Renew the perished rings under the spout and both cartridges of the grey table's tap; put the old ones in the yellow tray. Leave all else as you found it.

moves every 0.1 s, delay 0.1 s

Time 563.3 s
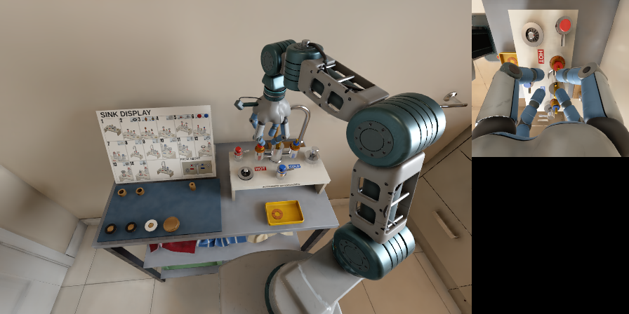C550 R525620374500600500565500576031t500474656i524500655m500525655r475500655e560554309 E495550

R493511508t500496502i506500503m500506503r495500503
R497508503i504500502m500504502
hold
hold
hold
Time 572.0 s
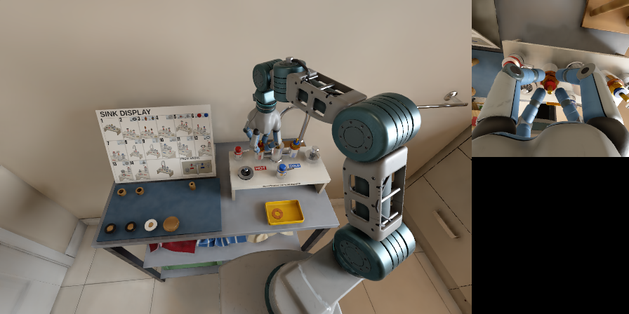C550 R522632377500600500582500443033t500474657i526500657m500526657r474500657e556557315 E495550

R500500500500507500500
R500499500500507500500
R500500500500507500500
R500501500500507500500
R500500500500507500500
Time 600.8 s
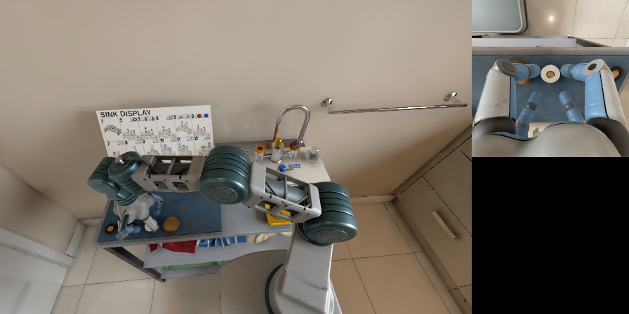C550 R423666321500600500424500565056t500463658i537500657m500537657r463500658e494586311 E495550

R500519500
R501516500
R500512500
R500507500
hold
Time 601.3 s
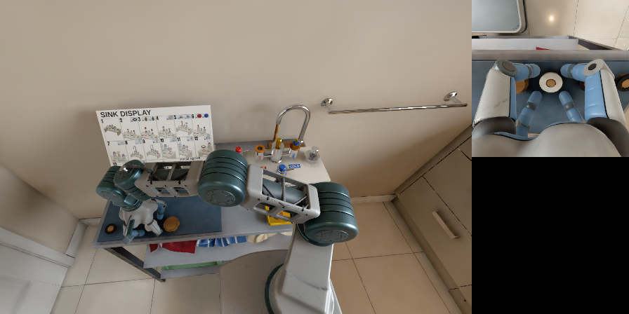C550 R424674321500600500424500565056t500463658i537500657m500537657r463500658e492589311 E495550

hold
Rt500505500i495500500m500495500r506500500
hold
Rt500505500i495500500
Rt500505500i495500500m500495500r506500500
Rt500505500i495500500m500495500r506500500
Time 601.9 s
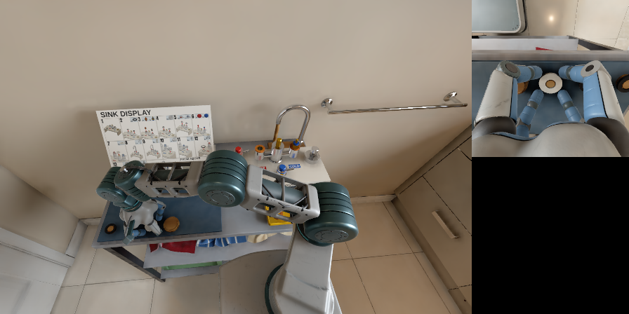C550 R423675321500600500424500565047t500467658i533500657m500533657r468500658e492590312 E495550

Rt500505500i495500500m500495500r506500500
Rt500505500i495500500m500495500r503500500
Rt500502499i497500499m500497499r504500498
Rt500505498i491500497m500492497r510500496
Rt500508496i486500494m500487494r515500493
Rt500509496i485500494m500486494
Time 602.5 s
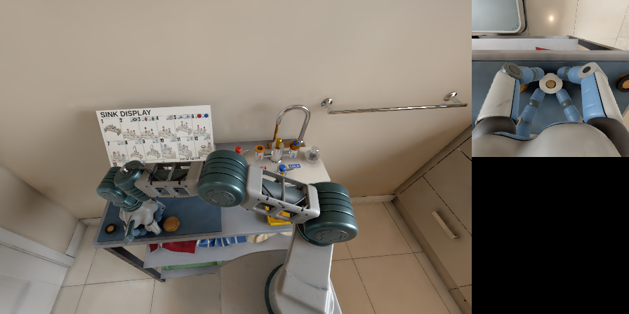C550 R423675321500600500424500565038t500472658i530500658m500529658r472500658e492590312 E495550

hold
hold
R502490501
R504481502500501500500i485500494
R511476506500504500500e514490500
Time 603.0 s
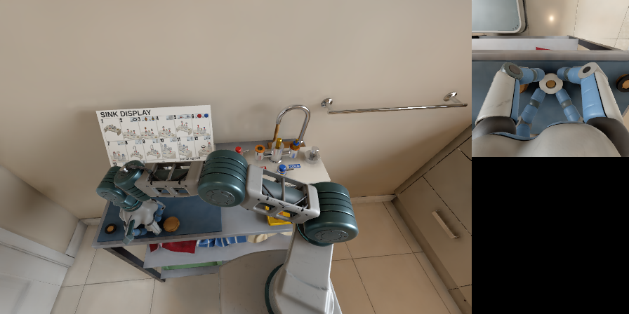C550 R424673321500600500424500565037t500473657i529500658m500528657r473500657e493589311 E495550

R520476510500508500500
R531477516499512500500
R539479519499515499500
R543480522500517499500
R544479523500518500500
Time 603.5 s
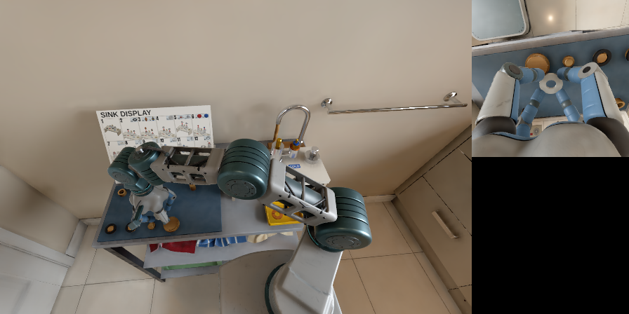C550 R436661328500600500436500577037t500473657i529500658m500528657r473500657e505581312 E495550

R545478523500519500500
R545479523500519499500e534484497
R545479523500518499500e533486496
R545479523499518499500
R545479523499518499500
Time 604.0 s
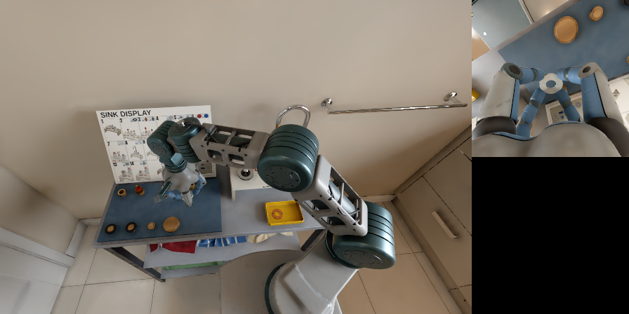C550 R460650339499600500465500594037t500473657i529500658m500528657r473500657e525570310 E495550

R544479523500519499500
R544479523500519499500
R545479523500518500500
R545479523500518500500
R545479523500518499500e523495496
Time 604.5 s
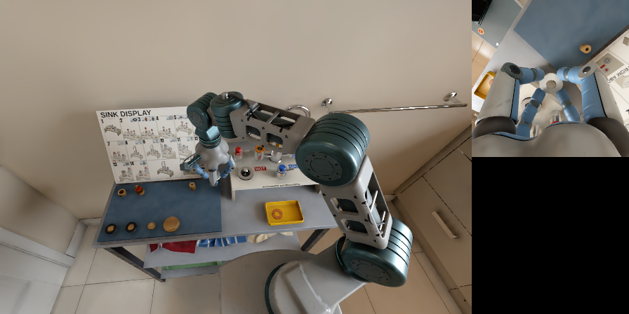C550 R484639351499600500498500600037t500473657i529500658m500528657r473500657e541563308 E495550

R544479523500518499500
R544480523500518500500
R545479523500519500500t500507497i485501493m501486494r513501495
R545479523500519499500
R544480523500518499500
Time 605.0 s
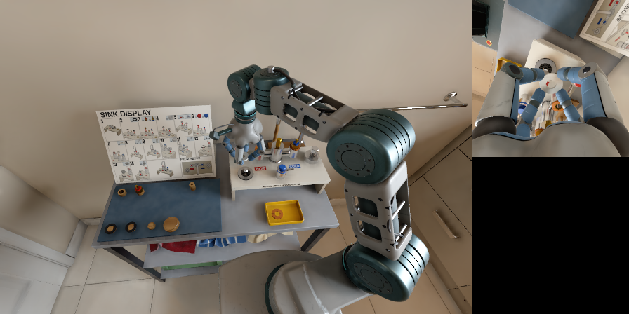C550 R508628363499600500532500595037t500473657i529500658m500528657r473500657e553559306 E495550

R543482522500517500500m501487494r513501495
R541485521500516500500i485501494m501487494r513501495
R538489520500515499500i485501494m501487495r513501495
R532495517499512499500i485501494m501487495r513501495
R526500513500508500500i485501494m501487495r513501495
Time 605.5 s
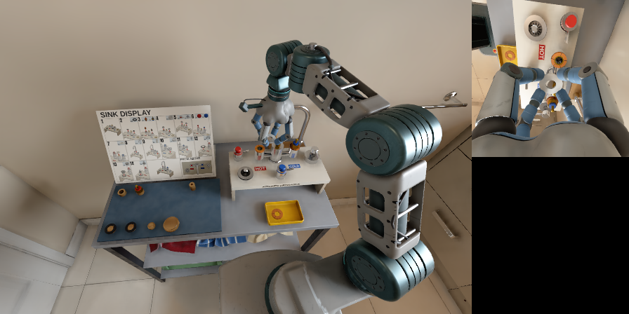C550 R530619374500600500559500580037t500473657i529500657m500528657r473500657e561558309 E495550

R517507509500504500500i485501494m501487495r513501495
R509510505i485501494m501487495r513501495
R503508502i485501494m501487495r513501495e499505500
Ri485501494m501487495r513501495e499504499
Ri485501494m501487495r513501495
